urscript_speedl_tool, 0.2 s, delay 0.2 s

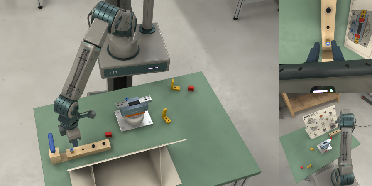R -231 1198 763, 0 100 1, 39 0 -92, 28. Base. Camera 1292, 2 76 65, 100 -3 0

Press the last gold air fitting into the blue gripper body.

speedl(in_tool([0.000, 0.000, 0.000, 0.00, 0.00, 0.00]), a=5)
rq_move(190)
set_base([0.000, 0.000, 0.00])
